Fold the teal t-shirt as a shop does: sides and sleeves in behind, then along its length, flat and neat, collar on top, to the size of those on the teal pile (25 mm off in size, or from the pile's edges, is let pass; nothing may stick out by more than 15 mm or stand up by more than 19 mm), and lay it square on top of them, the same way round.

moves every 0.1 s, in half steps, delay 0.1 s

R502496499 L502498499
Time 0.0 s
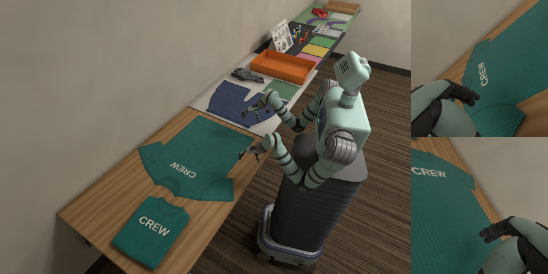C542 R572760576500600500404500526081t513490603i518589604m503590605e647766566 L561766495500600500597500474080t513510603i518411604m503411605e628769455

L502496499
Re491508495 Le497508512
Re484514490 Le496514518
Re484516490 L502500499e496516518
R502496499
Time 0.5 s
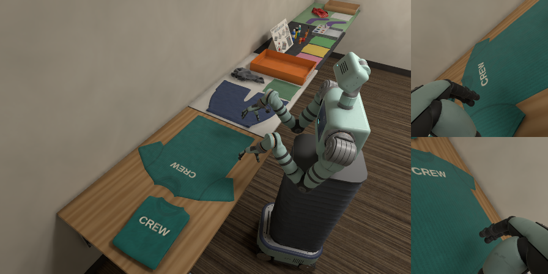C542 R572760576500600500403500526081t513490603i518589604m503590605e644769564 L561766495500600500597500474080t513510603i518411604m503411605e628771458

hold
hold
hold
hold
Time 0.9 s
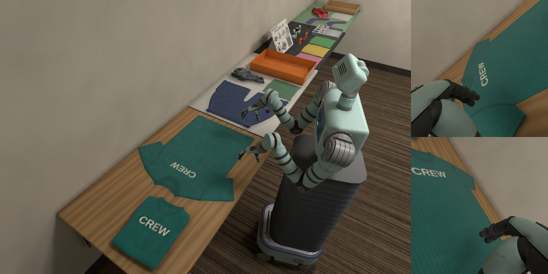C542 R572760576500600500403500526081t513490603i518589604m503590605e644769564 L561766495500600500597500474080t513510603i518411604m503411605e628771458

R501494507 L493492488t500499500e484500490
R498490520t500502501i500498501m500497500e494496525 L479486473t500498501i500502501m500503500e467500475
R494486531t500510503i500494502e493492546 L462480456t500490503i500506502e448496457
R494482541t500502501i500498501m500498500e492488555 L452474443t500497501i500502501e434488440
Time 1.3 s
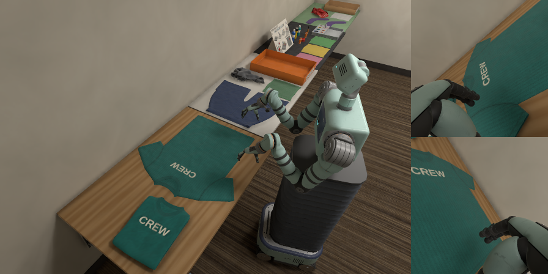C542 R572759579500600500404500526081t513491604i518588605m503588605e643768569 L557764491500600500596500474080t513509604i518412605m503412605e621771453

R495480545t500506501i500497501m500499500e495484558 L450470437t500497501e429482426
R495480545t500513502i500493502m500496501e496482559 L449470436t500491501i500503501m500503500e431476419
R495480545t500500499i500498500m500496500e495484548 L449470436t500500499i500502500e443474435
R495480545t500509501i500496501m500496500 L449470436t500490501i500506501m500504500
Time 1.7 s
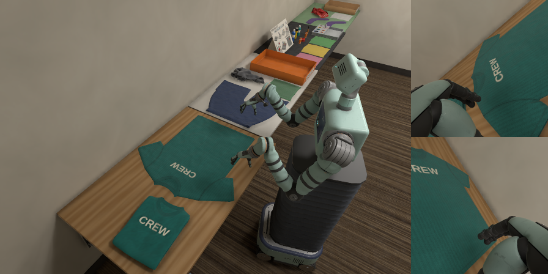C542 R570755589500600500404501526069t513501606i518581607m503585606e641764581 L545759478500600500596500474072t513500606i518416606m503415605e606766438

R495480545t500495499i500505499m500500499 L447470437t500504499i500498499m500502500
R495480545t500498499i500503498m500496500 L447470437t500501499i500498498m500504500
R493482546 L449470439i500496498
R494482543t500500499i500501499m500496500 L453472440t500499499i500497498m500504500
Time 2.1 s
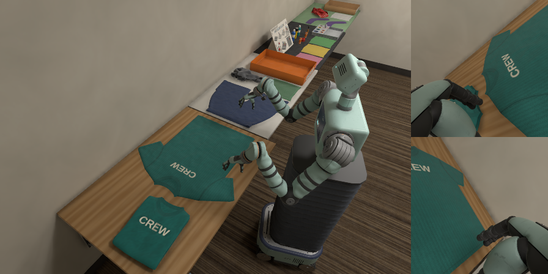C542 R568751599500600500403501526069t513500605i518581607m503581605e639760587 L533753464501600500596499474068t513501605i517421607m504419605e598760431

R496484534i500502499 L461478451t500499500i500496498m500502500
R499488521i500503498 L475484469i500496498
R500492510t500504500i500506498m500499500 L489490483t500497500i500494498m500501500
R502496503t501516500i500497500m500494500 Lt500486500i500501500m500505500
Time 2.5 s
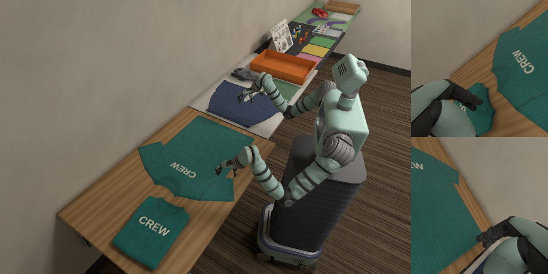C542 R566749605500600500403500526066t513500604i517579607m504579605e637758590 L525749455501600500596500474066t513500605i517421607m504421605e594757427

Rt500499500i500503498m500500501 Lt500501500i500497498m499500500
Ri500504498m500502500 Lm500499500
Rm500503500 Li501495498
Li501496498
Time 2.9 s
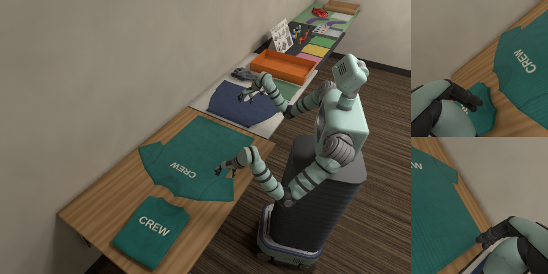C542 R567749606500600500403500526064t513502605i517578607m504578606e638758590 L525749455500600500596500474064t513498605i517421607m503422605e594757427

R504496499 L504496499i501496498
R504494499 L504494499i500496498
Rt501513501i501500500m500496500 Lt500487500i499500500m500504500
Rt501527498i500490501m500491499 L503496500t501471498i499511501m500510499
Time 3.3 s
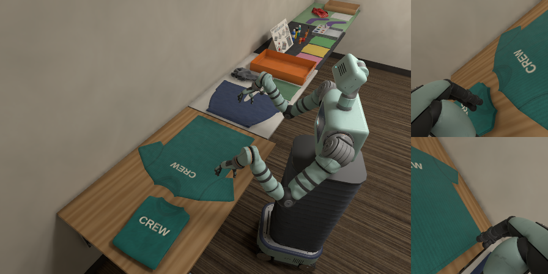C542 R567748606500600500404500526066t513500605i517579607m504579605e637758590 L526748455500600500597500474065t513500605i518421607m504422605e594757427

Rt502538493i500481501m500487498 Lt502460492i499521500m500514498
Rt500488499i500507497m500504500 Lt500512499i501494497m500495500
R502498499t499476501i500516497 L503498500t499525501i501485497
R502506499t499478502i501510497m500506501e505506509 L502506499t499528502i501485497m500490501e500504487
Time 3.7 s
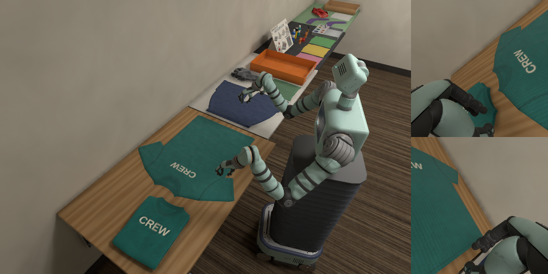C542 R567748606500600500404500526040t513518604i517569608m504573605e637758590 L526748455500600500597500474038t513480604i517431608m504428605e594757427

R503518500t500503499i501493498m500489500e509516521 L502518499i500495498e497512474
R503528500t500504500i500495498m500493500e510528525 L503530500i500500499e495522468
R502538499t500497500i500503499m500502500e510534528 L502538499e494528467
R500546500t500490500i500509499m500510500e512538528 L502546499e497532464
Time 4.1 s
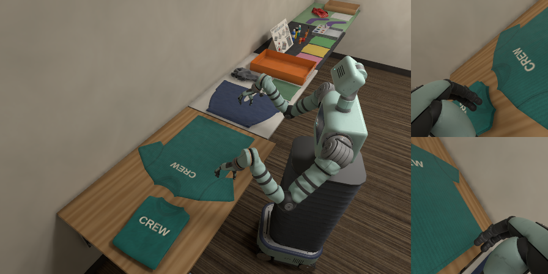C542 R567754606500600500404500526047t513510605i518570606m504569605e640763595 L526754455500600500597500474065t513500604i517422605m503422605e594761420

R500548500e514538527 L502546499e497532467
R503542500e510536525 L502540499e493530472
R504540499e507534525 L503540500e493530472
R502540499e506532526 L503540500e492528473
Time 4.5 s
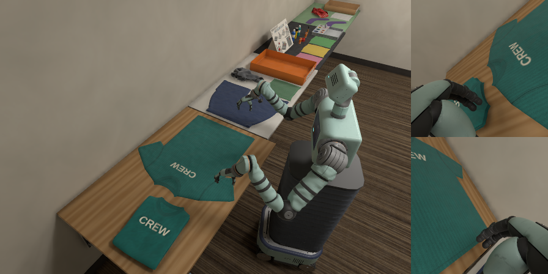C542 R567765606500600500404500526065t513500605i518578605m503579605e643772601 L525765455500600500597500474066t513500604i517422605m503422605e593768413

R502538499e506532526 L502538499e492528473
R502538499e506530526 L502538499e490526475
R501538502e507528528 L503538500e490526475
R503534500e504526530 L503536500e489524476
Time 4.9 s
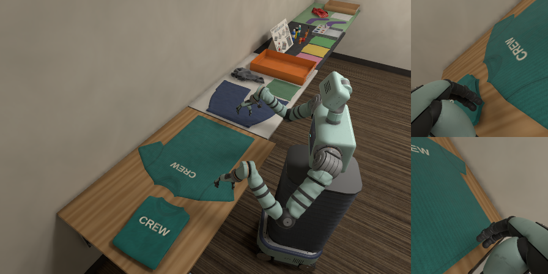C542 R566775606500600500404500526066t513500605i518578605m503579605e645779607 L525775455500600500597500474066t513500604i517422605m503422605e592775407

R503538500499500498500e506526531 L502538499e489522473
R503538500e506524531 L502538499e489520473
R502536499e508520532 L502536499e489518473
R502536499e509518534 L503536500e489514473
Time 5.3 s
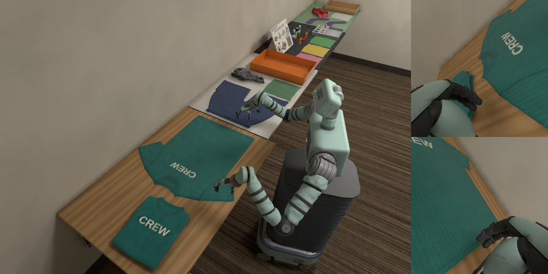C542 R567784606501600500404501527066t513500605i518578605m503579605e646784614 L525784455500600500597500474066t513500604i517422605m503422605e590779401

R503534500e510514535 L503534500e488510472
R503534500e511506540 L502534499e488504469
R503532500e512498544 L502530499e487498467
R503522500500500503500e508488545 L504520499e484488467
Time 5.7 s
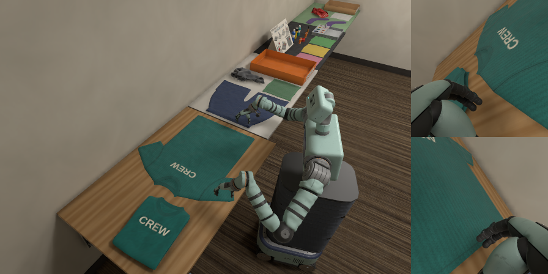C542 R567793606501600500404501526066t513500605i518578605m503579605e649785623 L525793455500600500597500474066t513500604i517422605m503422605e587780394

R503510498e508474539 L504510499e486474470
R504498499e508468527 L503500498e494470479
Re505482509 Le499482493
hold
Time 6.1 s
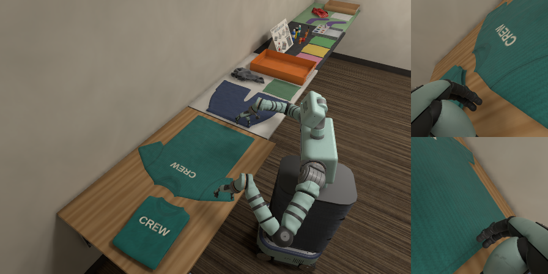C542 R567794606500600500404500527066t513500605i518578605m503579605e651780630 L526794455500600500597500474066t513500604i517422605m503422605e586775389

hold
hold
B501501499
B506507491
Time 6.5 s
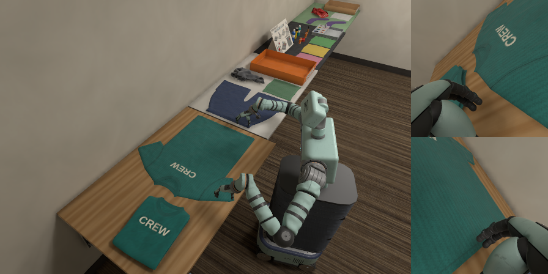C542 R567794606500600500404500527066t513500605i518578605m503579605e651780629 L526795455500600500597500474066t513500604i517422605m503422605e586775389

B515517480
R496500495 B524528468
B531536458
B536541451
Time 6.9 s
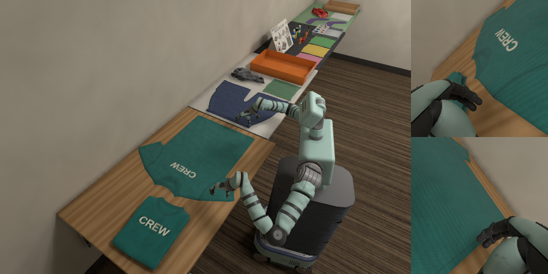C542 R566795606500600499406500534066t513500605i518578605m503579605e650780622 L514794459500600500594500467066t513500604i517422605m503422605e564775388

L499500498 B539543448
B539544448
B537541451
B532535457
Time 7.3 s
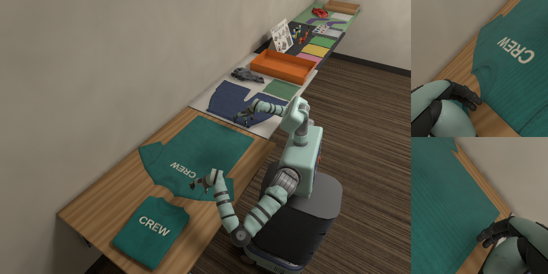C542 R561795606500600500412500548066t513500605i518578605m503579605e648780609 L486795469500600500588500452066t513500604i517422605m503422605e526775392

B525528467
B516519478
B507508490
hold
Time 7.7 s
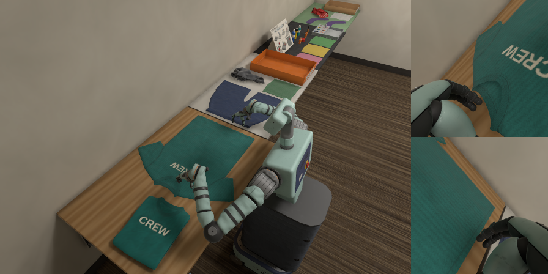C542 R558795607500600500417500556066t513500605i518578605m503579605e647780603 L472795477501600500583500445066t513500604i517422605m503421605e508775396

hold
hold
hold
hold
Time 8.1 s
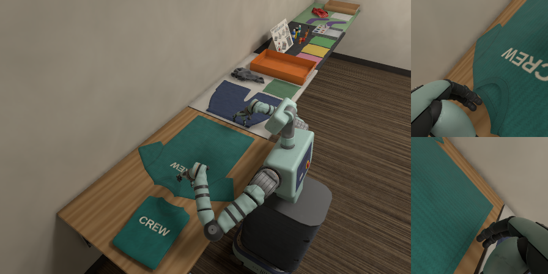C542 R560795608500600500417500556066t513500605i518578605m503579605e647780603 L473794477500600500583500445066t513500604i517422605m503421605e509775396

hold
hold
hold
hold
